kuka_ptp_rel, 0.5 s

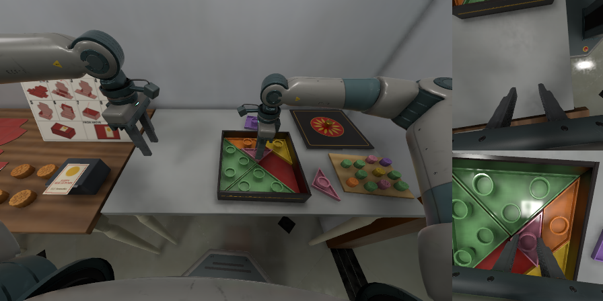R joints 94 30 -94 112 -88 87 -5, 539 -97 827, 0 1 -100, 100 -6 0, 40. L joints 117 57 -104 130 -73 88 -18, 450 276 931, 0 0 -100, -100 -3 0, 49. Torso joints 567. Base. Camera 133 6 1289, 66 5 -75, 7 -100 0

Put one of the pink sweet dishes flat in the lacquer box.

R: PTP_REL {A1 -0.67, A2 -0.63, A3 -0.32, A4 -0.55, A5 -0.75, A6 -0.41, A7 0.11}
R: GRIP(25.1)
